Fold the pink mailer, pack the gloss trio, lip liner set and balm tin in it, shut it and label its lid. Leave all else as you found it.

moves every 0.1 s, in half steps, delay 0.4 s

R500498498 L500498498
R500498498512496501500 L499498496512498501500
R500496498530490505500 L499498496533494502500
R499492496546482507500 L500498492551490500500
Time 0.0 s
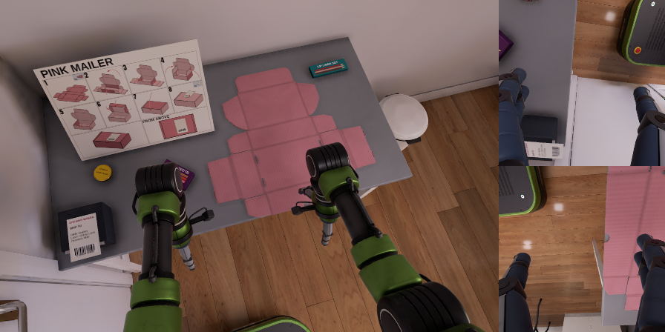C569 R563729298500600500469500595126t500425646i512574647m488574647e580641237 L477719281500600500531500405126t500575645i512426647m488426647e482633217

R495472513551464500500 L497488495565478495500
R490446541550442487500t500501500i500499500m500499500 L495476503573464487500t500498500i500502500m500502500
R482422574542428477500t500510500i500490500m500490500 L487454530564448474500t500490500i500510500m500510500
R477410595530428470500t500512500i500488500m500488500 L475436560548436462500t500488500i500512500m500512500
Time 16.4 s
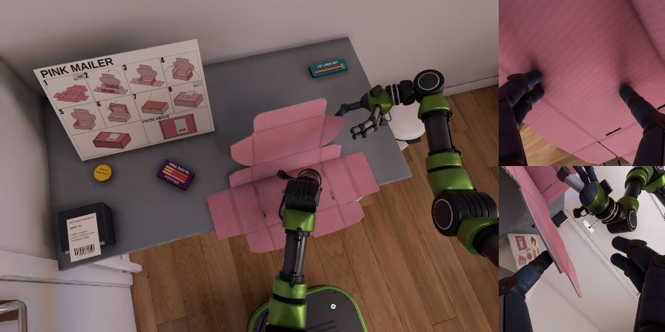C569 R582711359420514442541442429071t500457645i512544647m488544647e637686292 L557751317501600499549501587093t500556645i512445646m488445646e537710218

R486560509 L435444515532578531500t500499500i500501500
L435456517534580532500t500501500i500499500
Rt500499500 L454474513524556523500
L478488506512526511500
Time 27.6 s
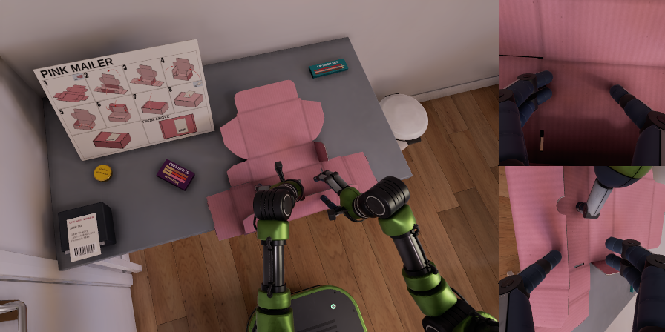C569 R571735319453568555472429564054t500466645i512536646m488537646e636713231 L538750324483590540596505529070t500544645i512457646m488455646e534712212

R550512421506470501500
R561518444512442503500
R571520466516412503500
R574524481520394504500
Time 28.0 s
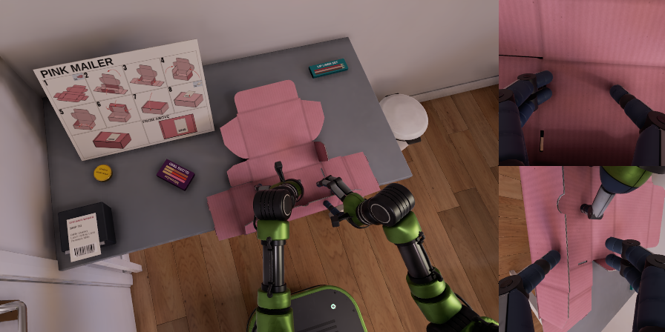C569 R574733313453568556472428564056t500464645i512536646m488537646e639713226 L538750324483590540596505529070t500544645i512457646m488455646e534712212

R571526495522382505500
R564526508524378503500
R549514531520400502500
R531502558512434501500
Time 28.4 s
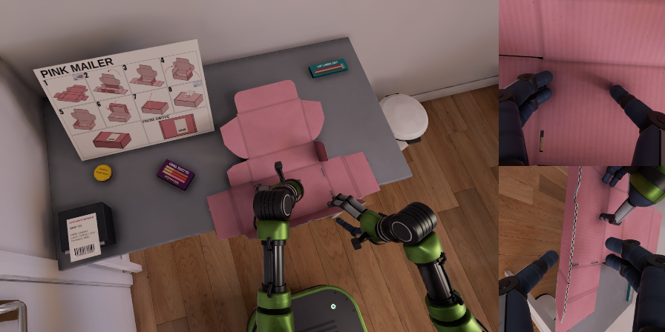C569 R582735302439565545458425551058t500462645i512536646m488537646e646712213 L538750324483590540596505529070t500544645i512457646m488455646e534712212

R504488575506468499500
R481482580
R453480568
R432484551t500501500
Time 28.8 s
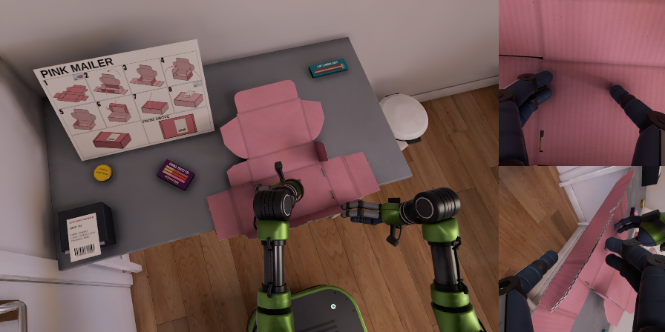C569 R593739302420560506440420507058t500462645i512536646m488537646e641713218 L538750324483590540596505529070t500544645i512457646m488455646e533712212

R415492525
R410500499
R416510470
R430516446
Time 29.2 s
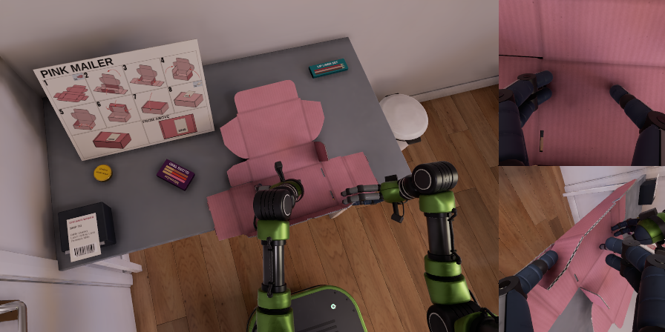C569 R591737313420560496440420497059t500461645i512536646m488537646e639713233 L539750324483590540596505529070t500544645i512457646m488455646e534712212

R451518441
R474516449t500502500
R490510469
Rt500501500
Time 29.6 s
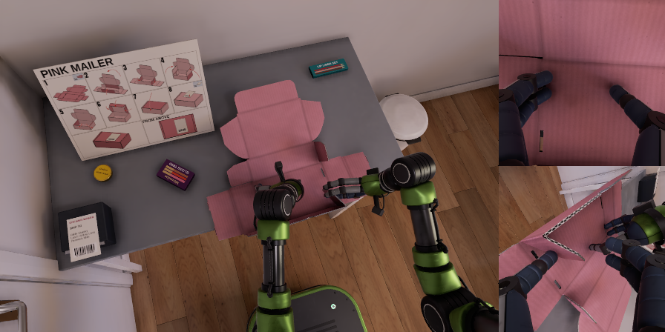C569 R578737316421561496439420497059t500461645i512536646m488537646e636713238 L539750324483590539596505529070t500544645i512457646m488455646e534712212

R510502519t500500501
R528502551t500499501
R554504565
R576506557t500503500i500498500m500498500
